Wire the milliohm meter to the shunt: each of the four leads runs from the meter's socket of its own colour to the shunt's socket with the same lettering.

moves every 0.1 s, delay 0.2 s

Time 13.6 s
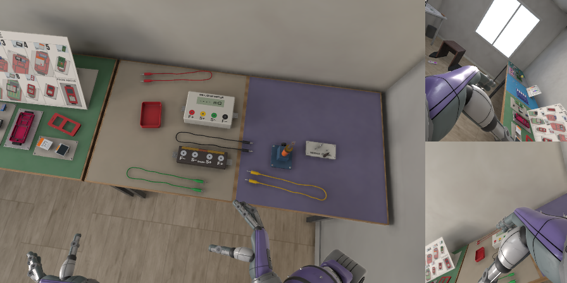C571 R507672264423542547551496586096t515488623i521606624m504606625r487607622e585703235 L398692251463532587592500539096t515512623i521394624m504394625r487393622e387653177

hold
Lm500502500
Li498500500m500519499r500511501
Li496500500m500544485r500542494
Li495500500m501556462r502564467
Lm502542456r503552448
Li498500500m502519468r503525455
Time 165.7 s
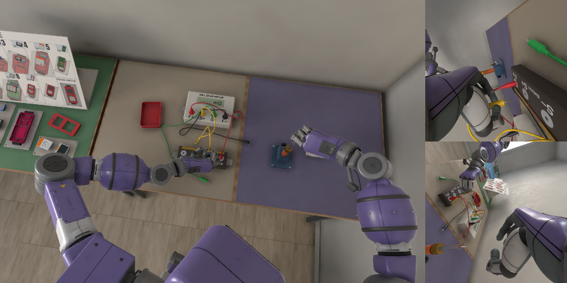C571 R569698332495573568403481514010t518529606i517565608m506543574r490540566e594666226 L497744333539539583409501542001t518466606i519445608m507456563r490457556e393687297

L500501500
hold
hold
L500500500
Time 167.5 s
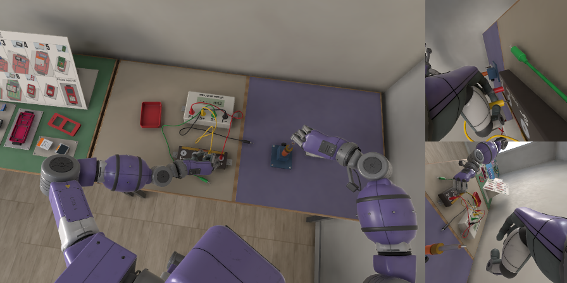C571 R569699332495574568403481514010t518529606i517565608m506543574r490540566e594666226 L498750332539543581409502542001t518466606i519445608m507456563r490457556e394690297

Lt501490495i502511493
Lt502486493i503514491
L499504500t502484491i503516488
L498506500t503482489i502518486
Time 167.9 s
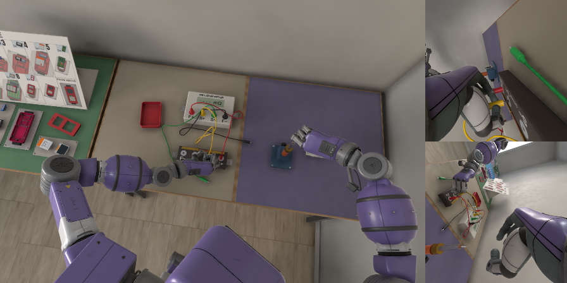C571 R569699332495574568403481514010t518529606i517565608m506543574r490540566e594666226 L498750332539543581409502542001t517466606i521444608m507455562r490457556e394690297

L498507500t504482490i503518487
L499508500
L499508499
L498509499
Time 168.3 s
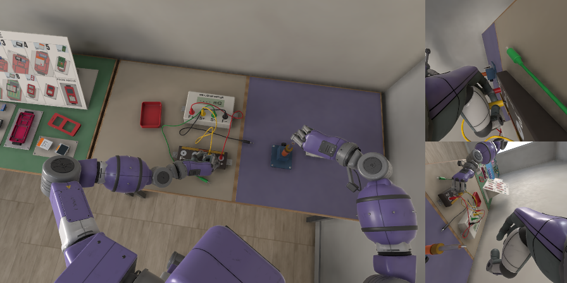C571 R569699332495574568403481514010t518529606i517565608m506543574r490540566e594666226 L498752332539543581409502542001t517465606i519445608m507455562r490457556e394691297

L498508499
hold
hold
hold
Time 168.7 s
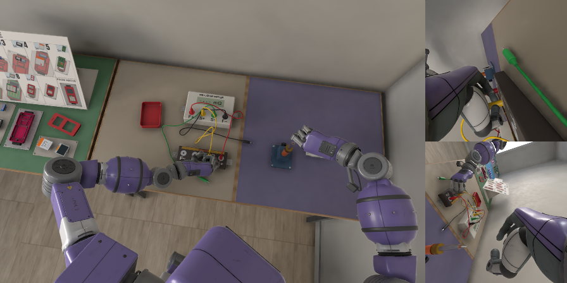C571 R569699332495574568403481514010t518529606i517565608m506543574r490540566e594666226 L497753332539543582409502542000t516465606i519444608m507455562r490457556e394692296

R494496503501498500500 L499503499t502491496i502510494
R487493507502495499500 L499502500t500500499i500501500
R478489512504491498500 Lt500501500i500499500
R472486515505488498500e487507524 L499501500t500502500i500498500
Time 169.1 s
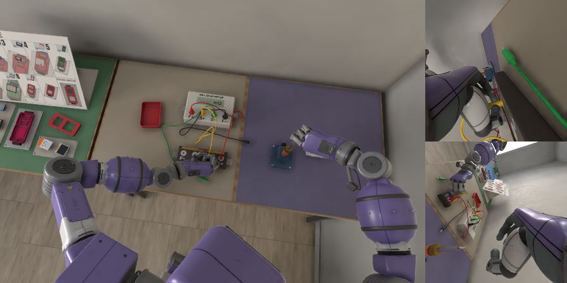C571 R567697333493573568402481510010t518529606i517565608m506543574r490540566e593666228 L497753332539543581409502542001t516465606i519444608m507455562r490457556e394692296

R466487517506485498500e483506528 L498500497t500503501i500498500
R464490518507484498500e480501530 L497497494t500503500i500498499
R462492519508483497500 L495491490499499500500t500505500i499492499m500501504r500501503
R464496519507484497500 L496483489498498499500t501503500i499493499m500502507r500502506
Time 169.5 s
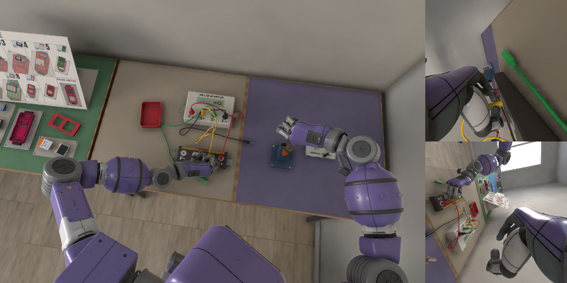C571 R555692339482568571402483491010t518529606i517565608m506543574r490540566e588668235 L497753331539543581409502542004t516468606i518442609m507455562r490457556e394692296

R466501518507485497500 L499472493495496497500i499495500m500501508r500503507
R469504516506487498500 L503463498492493496500i500499500m500501507r500501506
R476504512505490499500 L507460502490491495500t501500500m499500505
R484504508503493499500 L508464504489489494500r500500502e503483507
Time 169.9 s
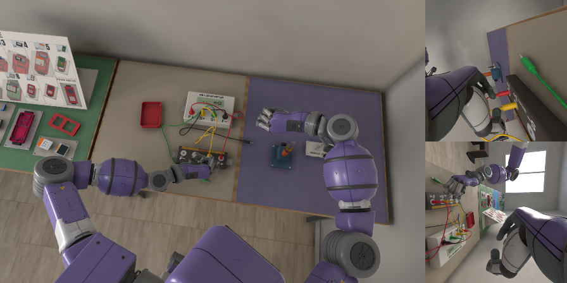C571 R537691347466560572407490464010t518529606i517565608m506543574r490540566e573669252 L496742328535548581407508535011t517471606i517435608m507456571r490460563e390685296

R493502504 L509474505488488493500e507489508
L510484506488488493500m500500501r500500501
L510492507488488493500
R500500500 L510496507487488493500
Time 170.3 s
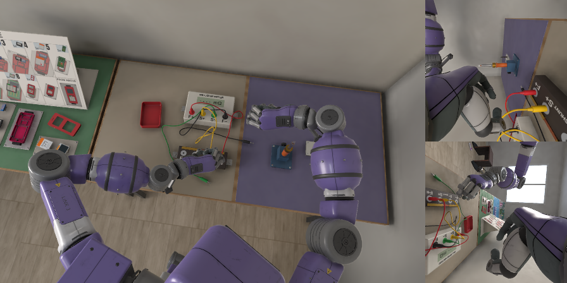C571 R532692350462559571410492458010t518529606i517565608m506543574r490540566e568669256 L499731329528557577404520519010t517471606i518435608m506457573r490460565e392681298

L509498507487488493500
L509498507488488493500
L510498507488488493500
L509499507488488494500
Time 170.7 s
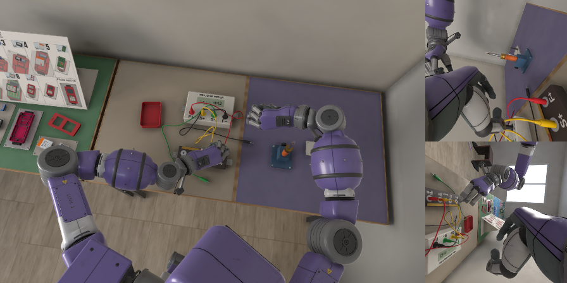C571 R532692350462559571409492458010t518529606i517565608m506543574r490540566e568669256 L503730333520570568406533494010t517471606i518435608m506457574r490459566e398682302

L509499507487488494500
L509499507487488493500
L509500507488488493500e512502506
L509500507488488493500e514501506
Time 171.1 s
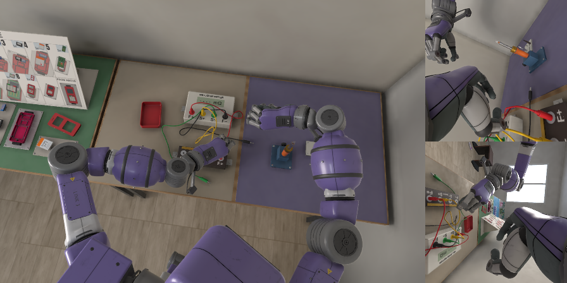C571 R532692350462559571409492458010t518529606i517565608m506543574r490540566e568669256 L507730335516580557413539471010t517471606i518435608m506457574r490459566e404684304

L509500507488488493500e514501506
L509500507487488493500
L508501508487488494500
L508501508488488494500
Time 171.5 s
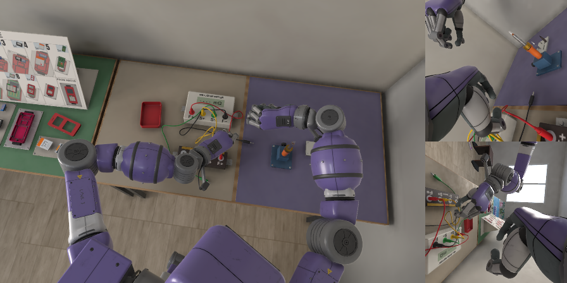C571 R532692350462559571409492458010t518529606i517565608m506543574r490540566e568669256 L510730337516587546422540451010t517471606i518435608m506457574r490459566e408684306

L509501507488488493500
L509502507488488493500
L508503508488488493500
L508503508487488493500
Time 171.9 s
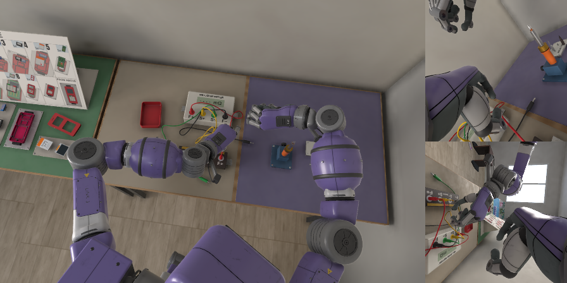C571 R532692350462559571409492458010t518529606i517565608m506543574r490540566e568669256 L514731340518593532437536431010t517471606i518435608m506457574r490459566e413686308

L507505508487488493500
L508507507488488493500
L508512507488487494500
L508516507488488494500e513507500
